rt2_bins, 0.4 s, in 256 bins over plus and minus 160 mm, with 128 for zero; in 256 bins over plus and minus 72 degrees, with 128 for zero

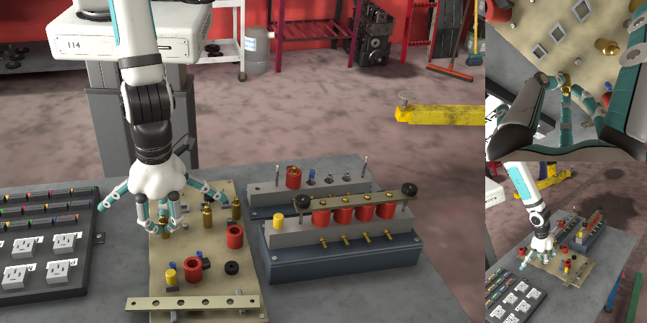R 468 186 907, 0 0 -100, 98 18 0, 16, tips 0 -16 147, 113 -37 129, 10 13 147, -9 13 147, -113 -37 129. Camera 1068 368 1477, -81 -5 -58, -6 100 1

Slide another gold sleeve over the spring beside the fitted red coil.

0 128 128 128 128 128 128 255 128 133 125 124 129 131 126 125 126 130 124 125 132 130 131
